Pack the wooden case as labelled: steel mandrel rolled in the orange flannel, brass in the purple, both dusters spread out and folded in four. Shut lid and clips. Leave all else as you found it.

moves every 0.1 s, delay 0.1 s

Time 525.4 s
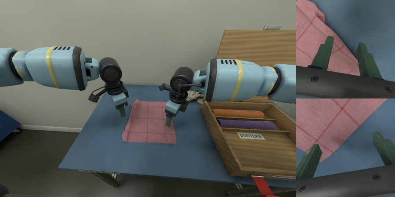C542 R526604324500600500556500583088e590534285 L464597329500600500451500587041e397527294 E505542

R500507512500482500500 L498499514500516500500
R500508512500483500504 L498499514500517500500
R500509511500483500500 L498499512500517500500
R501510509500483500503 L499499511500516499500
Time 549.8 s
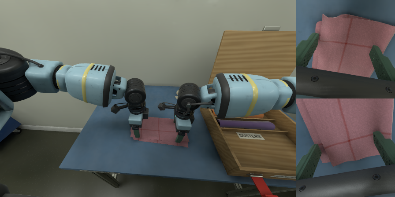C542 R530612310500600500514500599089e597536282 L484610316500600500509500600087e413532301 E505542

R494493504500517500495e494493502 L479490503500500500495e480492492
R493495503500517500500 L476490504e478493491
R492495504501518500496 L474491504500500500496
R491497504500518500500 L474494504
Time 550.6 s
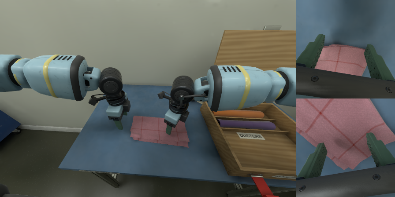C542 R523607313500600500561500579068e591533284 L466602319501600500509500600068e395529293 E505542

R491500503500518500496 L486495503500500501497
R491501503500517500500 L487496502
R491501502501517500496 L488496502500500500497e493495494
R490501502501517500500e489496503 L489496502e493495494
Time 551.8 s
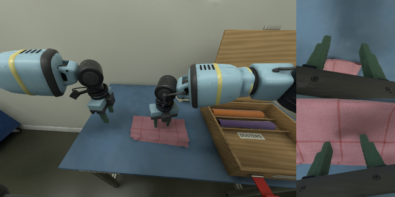C542 R511609316500600500599500511047e579532289 L451596321500600500508500600049e384528285 E505542

R495511501500512500500 L493498501500500500497
R496510501500509500500 L495498501
R498508501500506500500 L497499500
R499505500500503500500 L498499500
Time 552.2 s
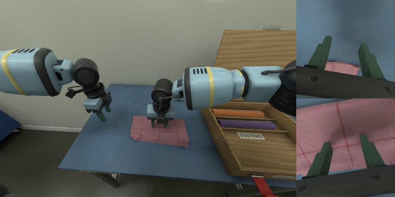C542 R509613317500600500600500492047e576534290 L447595322501600500508500600046e381528284 E505542

hold
L500500500
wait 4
L501500500
hold
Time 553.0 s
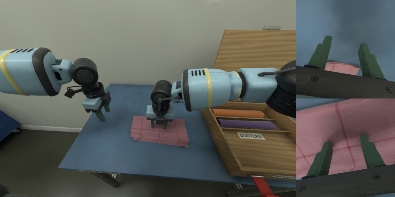C542 R509614317500600500600500490047e576534290 L447595321501600500508500600046e381528284 E505542

hold
hold
R499503499500501500500
R499507498
R499508498
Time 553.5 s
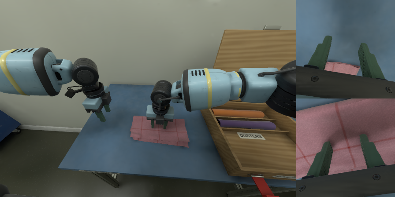C542 R509614317500600500599500489047e576534290 L447595322501600500508500600046e381528284 E505542

R500506499
R500504500500500500497
R500505500
hold
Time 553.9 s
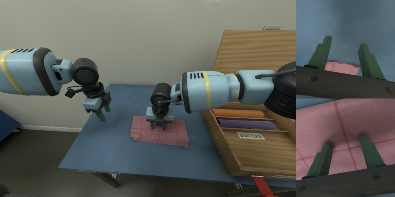C542 R508616317500600500599500489047e575536290 L447595322501600500508500600046e381528284 E505542

R501505500500500500490
R500505500500500499497
R501505500500500499509
hold
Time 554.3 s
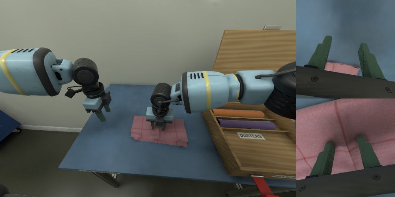C542 R508616317500600500599500489046e575536290 L447595322501600500508500600046e381528284 E505542

hold
hold
R501505500500500499490
R501505500500500499490
R501505500500500499490
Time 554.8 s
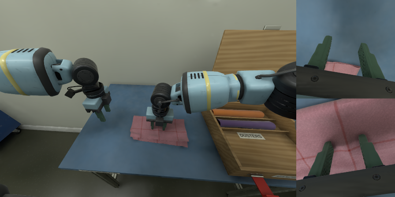C542 R508616317500600500599501489038e576536290 L447595322501600500508500600046e381528284 E505542

R501505500499500499495
hold
hold
R502505499500500499490
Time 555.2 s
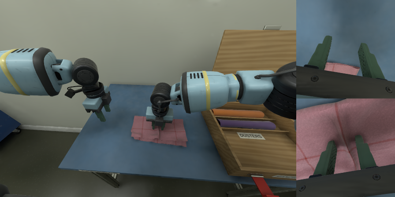C542 R508616317500600500599500489033e575536290 L447595322501600500508500600046e381528284 E505542

hold
R502505500500500499497
hold
R501505500500500500490
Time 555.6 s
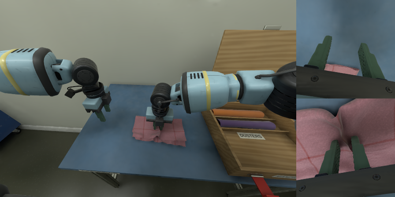C542 R508616317500600500599500489021e575536290 L447595322501600500508500600046e381528284 E505542

hold
R502505500500500499497
hold
hold
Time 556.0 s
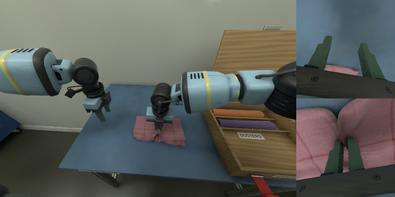C542 R508616317500600501599500489010e576536290 L447595322501600500508500600046e381528284 E505542

hold
R501505499499500500495
R501505499499500500495
hold
hold
